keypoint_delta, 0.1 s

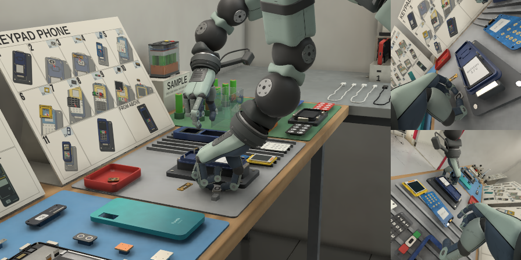R 17 300 1089, 9 99 -5, -44 0 -90, 35, tips 13 7 93, 13 72 94, 5 36 62, -8 33 55. L 29 357 858, -2 100 0, 98 2 -17, 5, tips 14 -26 90, 16 -49 91, 6 -37 56, -8 -34 51. Base. Camera 354, -1 28 96, 100 2 0

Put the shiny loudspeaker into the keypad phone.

R500500500502500504498500496t500499501i500500500m500500499r500500499 L500501500495499501505499499t501497499i500503499m500500499r500500499 B500500500
